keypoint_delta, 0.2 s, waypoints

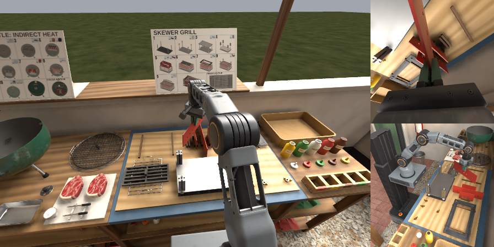R 50 474 593, 0 100 0, -88 0 47, 3. Base. Camera 718, 0 63 77, 100 0 0

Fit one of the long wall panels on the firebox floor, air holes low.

R518488468493500496507500501 B500500500
